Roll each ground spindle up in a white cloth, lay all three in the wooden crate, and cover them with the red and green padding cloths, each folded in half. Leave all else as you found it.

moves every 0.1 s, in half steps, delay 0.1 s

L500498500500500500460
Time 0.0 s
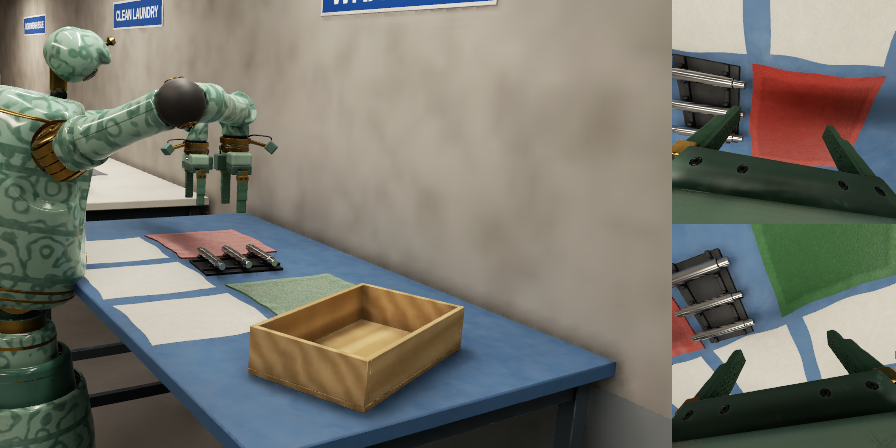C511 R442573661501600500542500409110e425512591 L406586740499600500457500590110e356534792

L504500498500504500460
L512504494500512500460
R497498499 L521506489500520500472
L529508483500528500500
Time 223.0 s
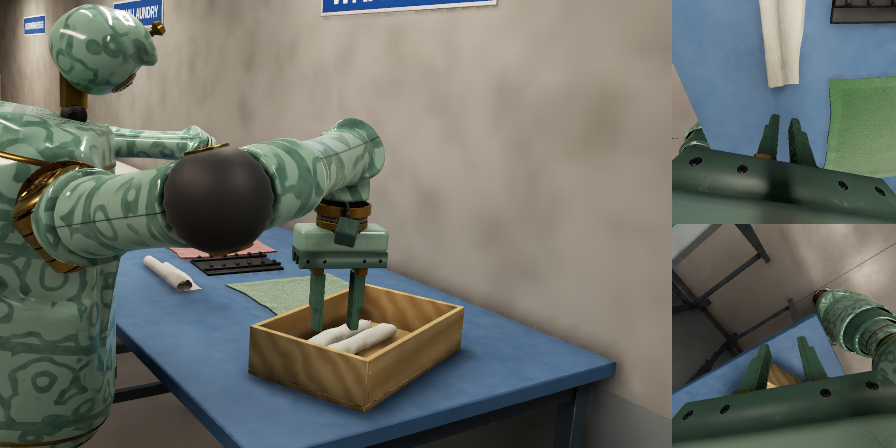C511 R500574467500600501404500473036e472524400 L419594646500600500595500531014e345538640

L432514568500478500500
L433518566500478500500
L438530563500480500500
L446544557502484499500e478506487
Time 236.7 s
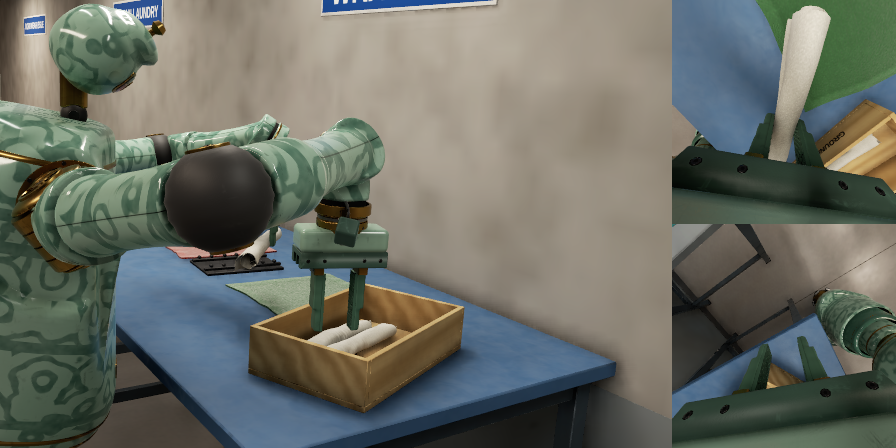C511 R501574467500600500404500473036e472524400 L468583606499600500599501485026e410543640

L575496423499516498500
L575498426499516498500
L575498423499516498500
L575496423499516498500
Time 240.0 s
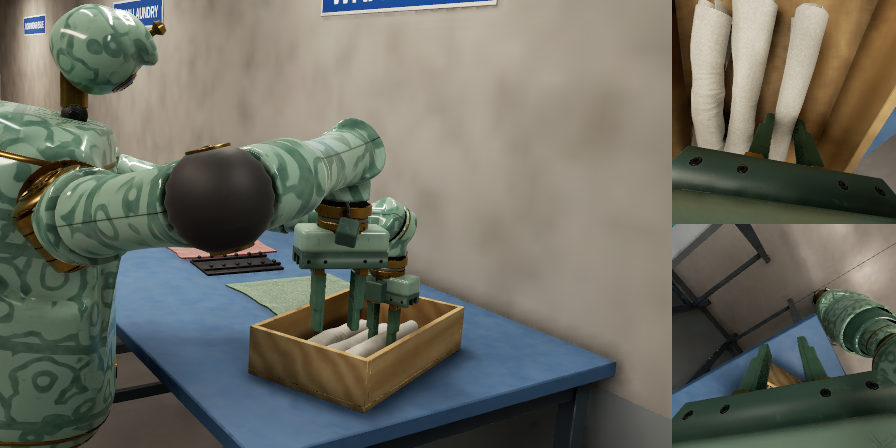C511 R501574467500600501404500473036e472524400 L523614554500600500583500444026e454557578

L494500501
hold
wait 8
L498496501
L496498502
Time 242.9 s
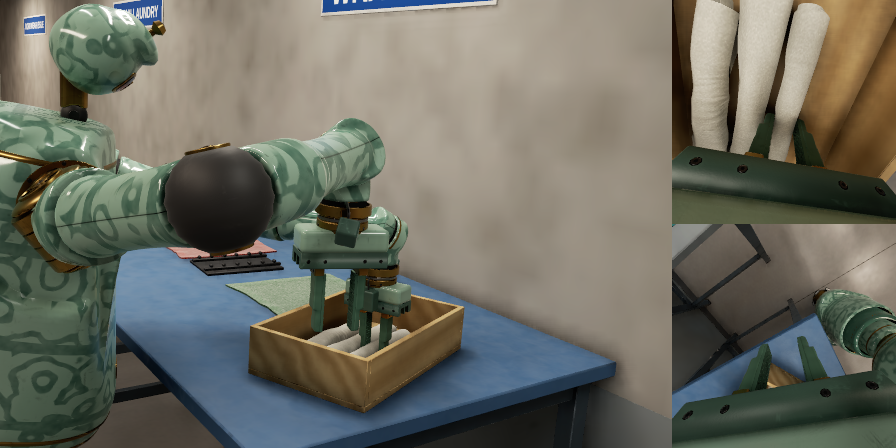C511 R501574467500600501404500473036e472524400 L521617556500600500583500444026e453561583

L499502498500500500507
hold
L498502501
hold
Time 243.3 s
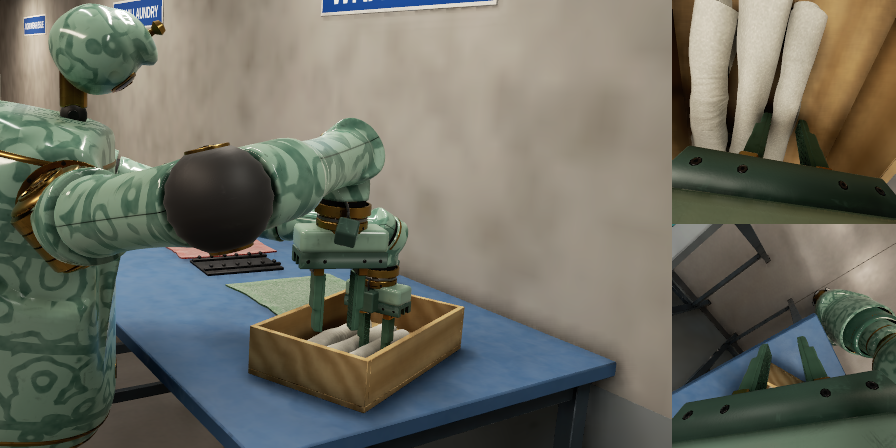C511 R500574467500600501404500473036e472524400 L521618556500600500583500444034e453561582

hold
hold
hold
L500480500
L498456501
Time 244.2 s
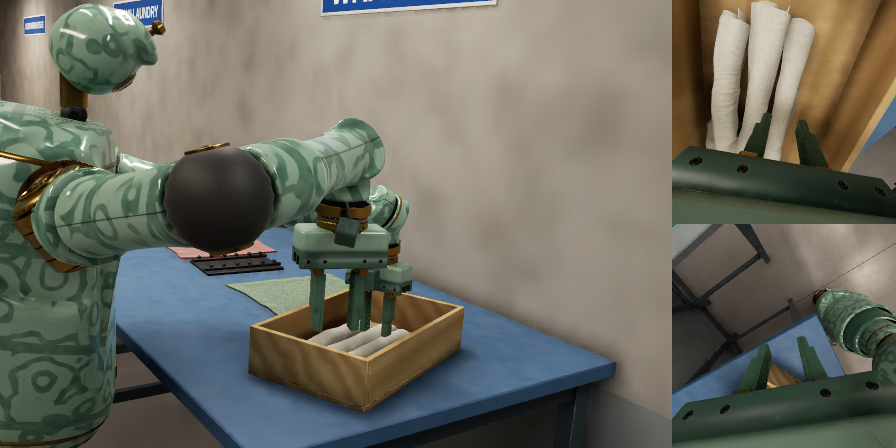C511 R500574467500600501404500473036e472524400 L521604556501600500583499444033e454553586

L495428547
L496430549
L496436549
L495442543
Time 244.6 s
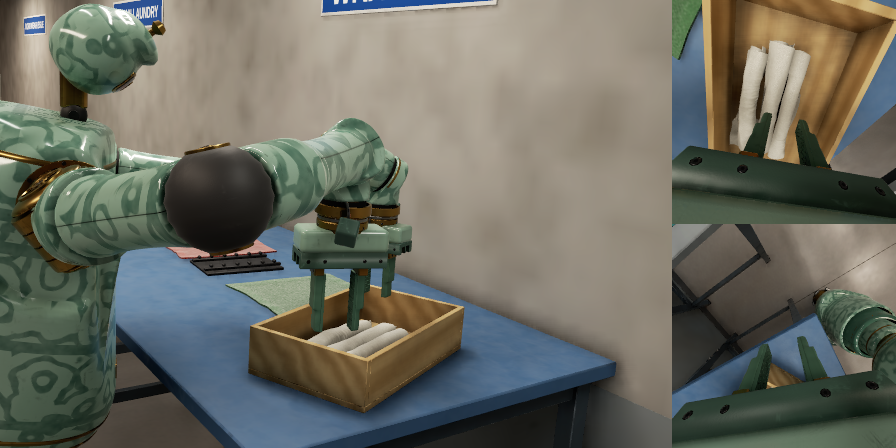C511 R500574467500600501404500473036e472524400 L520589566501600500583499444033e453546593

L496454536
L497466524
L497482513
hold
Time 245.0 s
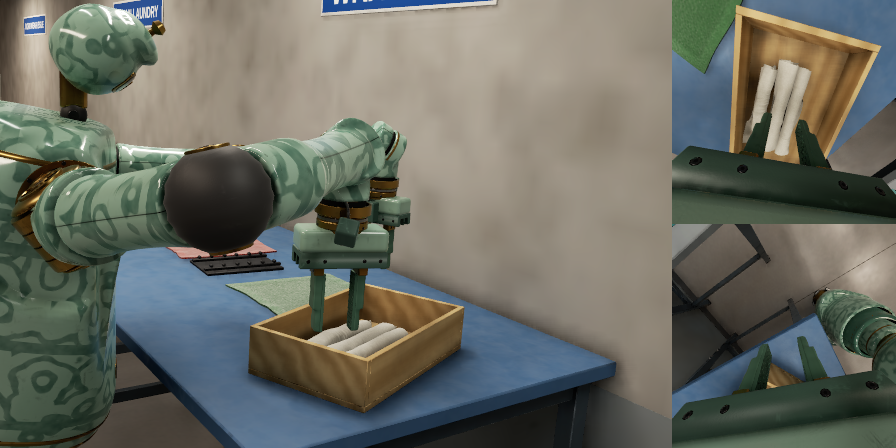C511 R500574467500600501404500473036e472524400 L519580573501600500583499444033e452542595

L500500500
hold
hold
hold
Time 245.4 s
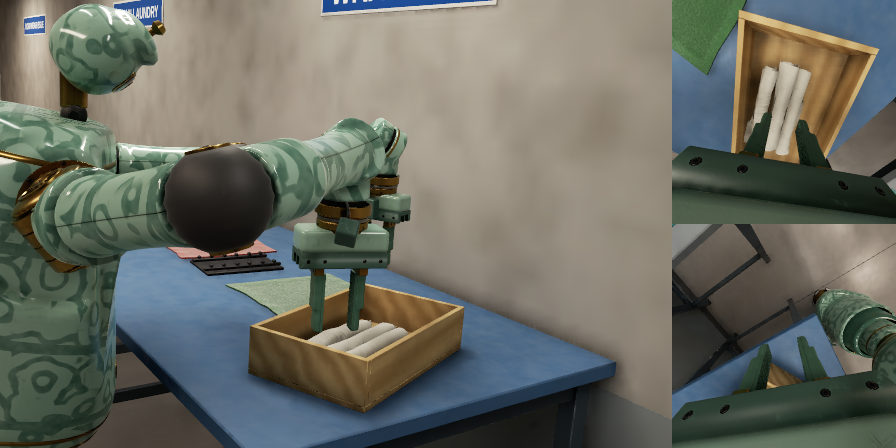C511 R500574467500600501404500473036e472524400 L519580573500600500583500444033e452542595

B500503501
B501509502
B501516503
B501522504
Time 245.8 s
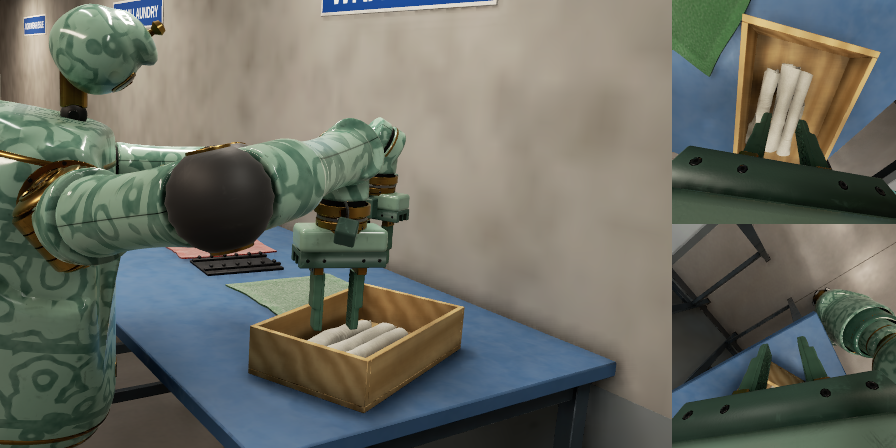C511 R500574470500600501404500472036e471524403 L518580577500600500583500445033e451542599

B502528506
B502534507
B502540508
L497498504 B503546509
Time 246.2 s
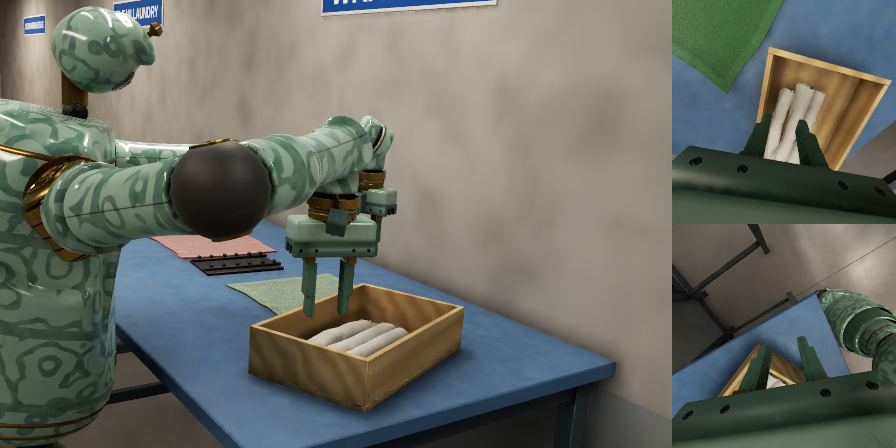C511 R496574486500600501404500471036e469524418 L512580593500600500584500447033e445542613

B503551511
B503557512
B503560512
B504564513
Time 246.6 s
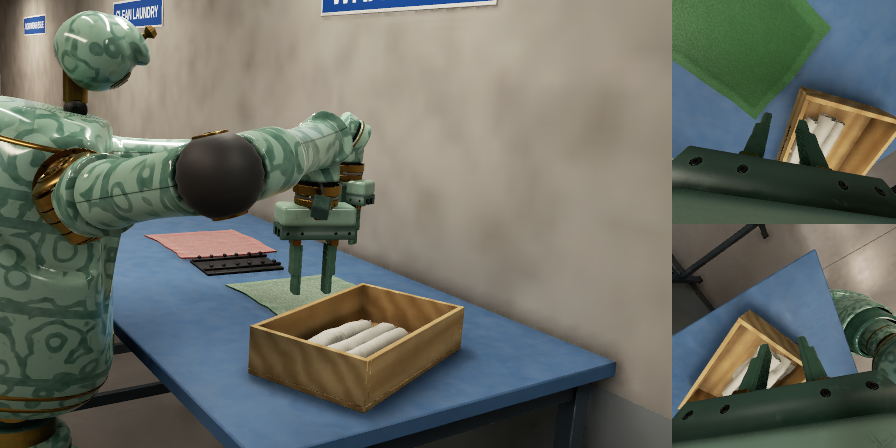C511 R490574512500600501405500467036e465524443 L502580619500600500586500449033e434542637

B504569514
B504571515
B504573515
B504574515
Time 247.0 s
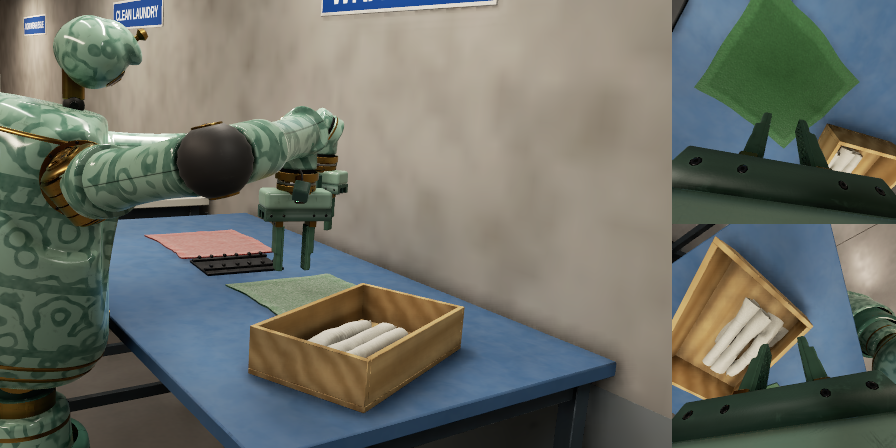C511 R480574545500600501407500463036e459524475 L488580652500600500588500453033e419542667

B504576515
B504576516
B504576516
B504575515
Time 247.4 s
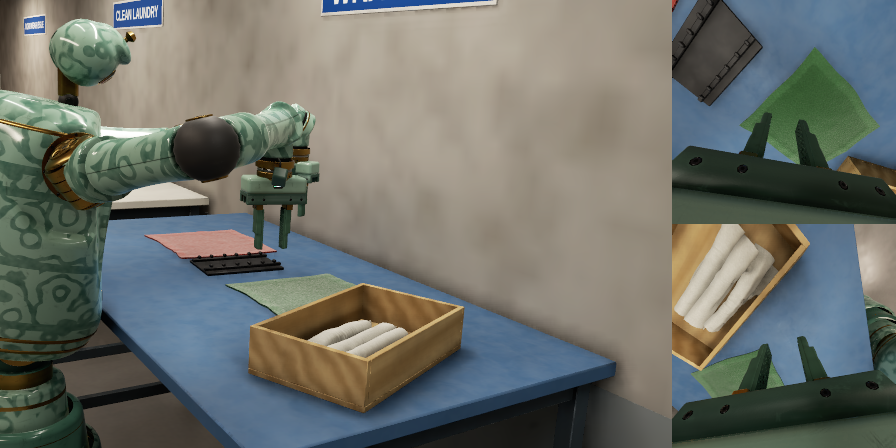C511 R468574580500600500409500459036e450524509 L472580688500600500590500457033e402542699

B504575515
B504572515
B504570515
B504567514
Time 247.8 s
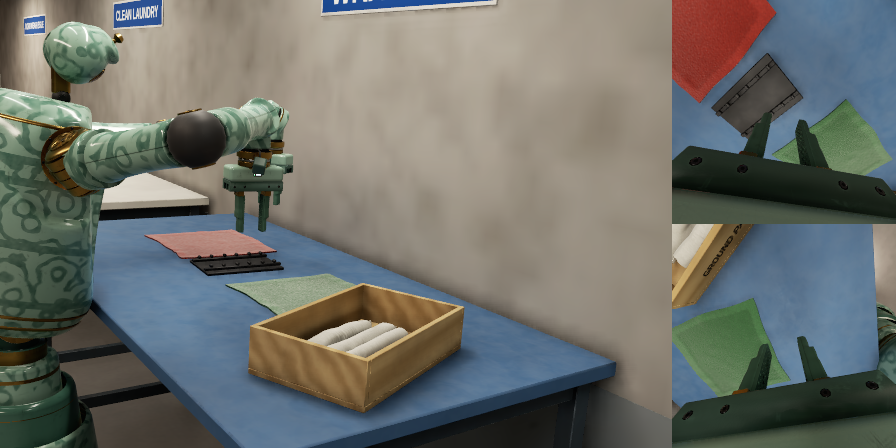C511 R456574613500600500411500455036e440524541 L454580720500600500592500461033e384542729

B503564513
B503559512
B503554511
B503551510
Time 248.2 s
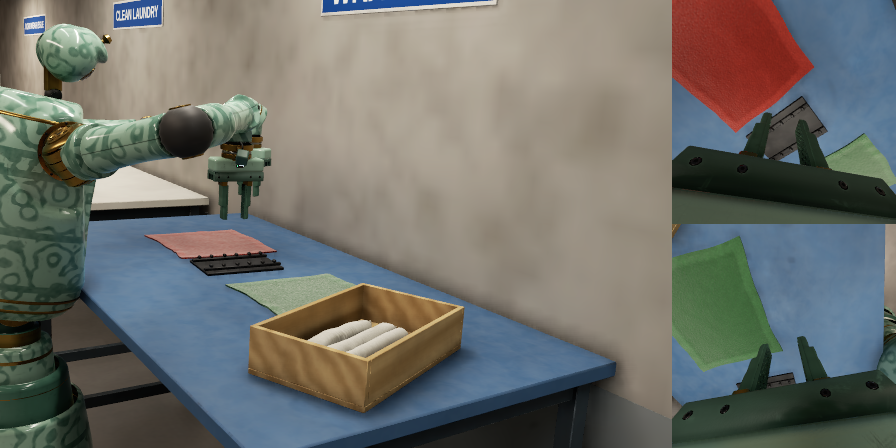C511 R444574639500600501412500452036e431524567 L439580747500600500593500464033e368542753

B503545510
B502539508
B502533507
B502527505
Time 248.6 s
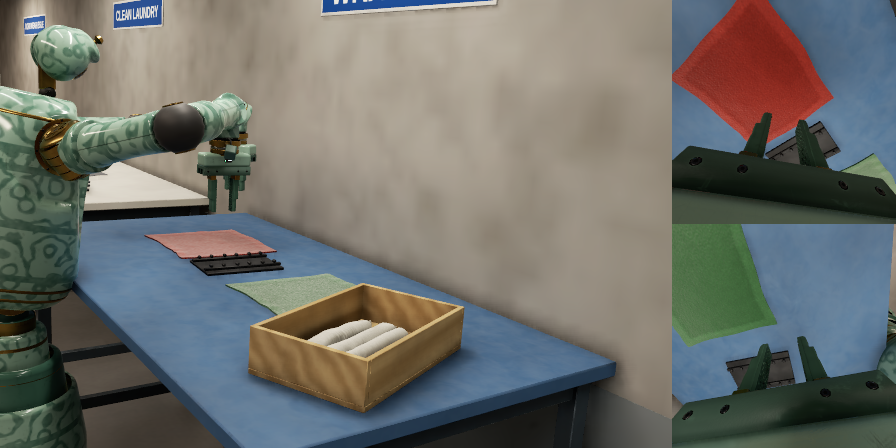C511 R436574657500600500413500450036e425524585 L428580765500600500594499467033e357542769

B501521504
B501514503
B501507502
hold
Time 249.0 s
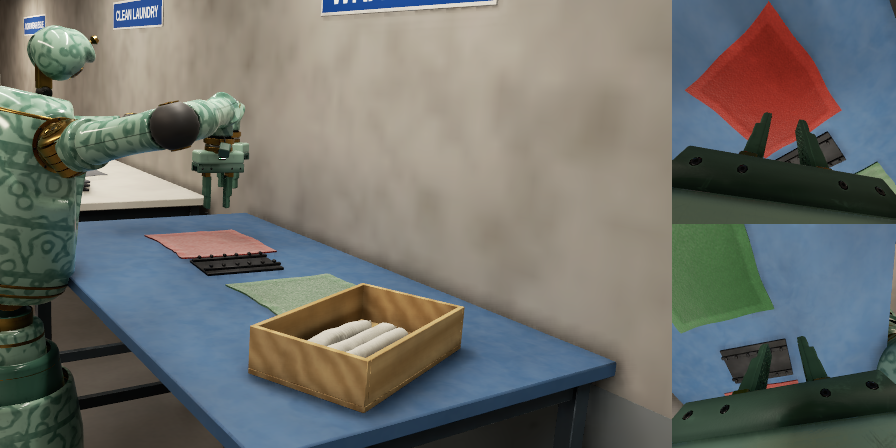C511 R432574664500600500414500449036e422524592 L423580771501600500595499468033e353542775

hold
hold
hold
hold
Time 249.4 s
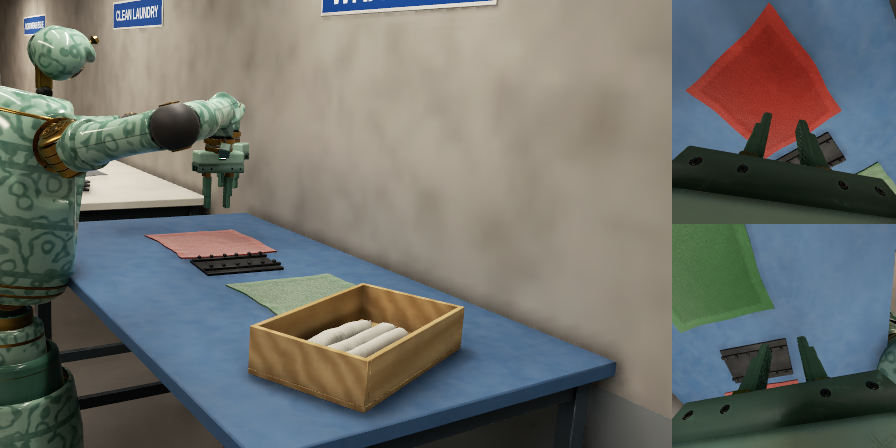C511 R432574664500600501414500449036e422524592 L423580771500600500595500468033e353542775

hold
R497506520500500500508 L493504504500494500510
R495514543 L485512510500486500500
R497522569 L475520517500478500500
R496526585500498500500 L471524522500474500500
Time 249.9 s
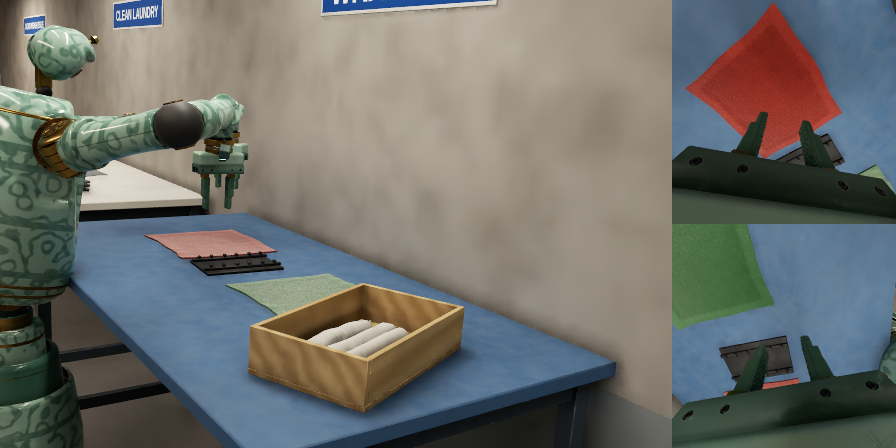C511 R432576669500600500414500449044e426522599 L422582772500600500597500474043e350543779

R494530590 L470524520500472500500
R493530591 L470524520498470501500
R494530593 L468524521498470501500
R494530593 L468526521498472501500
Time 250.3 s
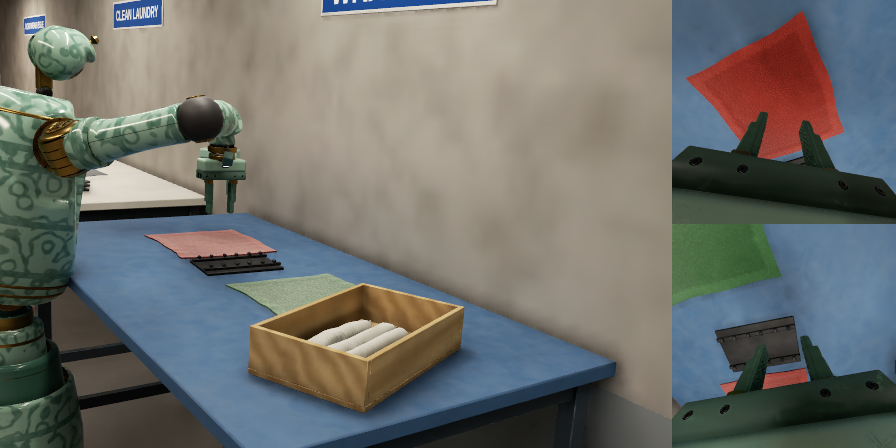C511 R431582688500600500414499448044e432521619 L416587777501600500600499495043e344547786

R495530592502498499500 L468526521500472500500
R495532592 L470526520500470500500
R494530593 L470524520500470500500
R494530593 L470524520498472501500
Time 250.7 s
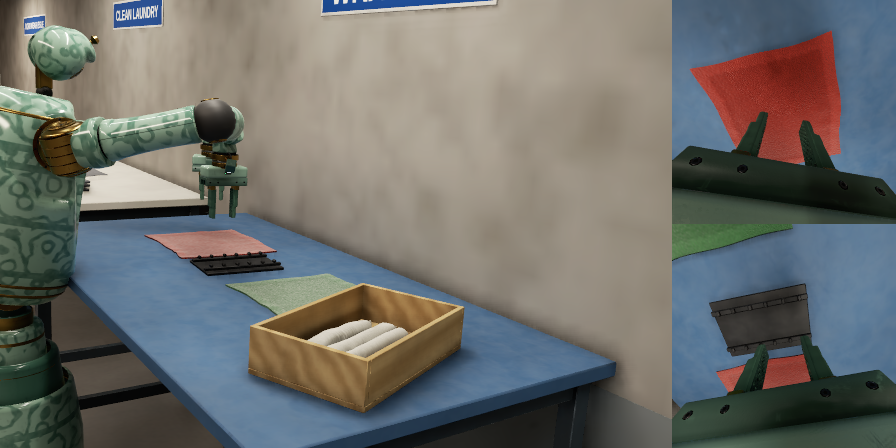C511 R430589708499600499415499448044e434524639 L409593781501600500599499516043e337550792

R495530592502498499500 L467524519498472501500
R495532592 L468526521501472502500
R494532590 L472528519500472500500
R494534586 L474534515498472501500
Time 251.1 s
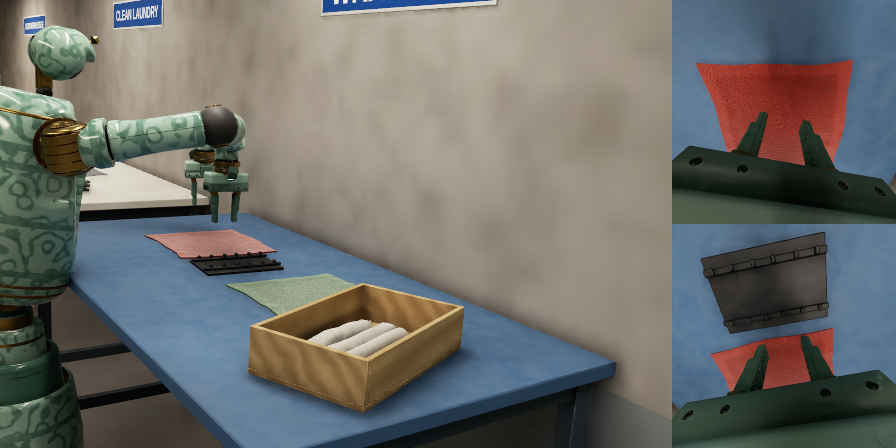C511 R429596727499600499415499447044e431529658 L403598785500600501593499536043e331552796

R496546572 L480546513498476501500
R498558553 L485556510500484500500
R498568532 L489562505500490500500
R498570519501498497500 L494562501500492500500
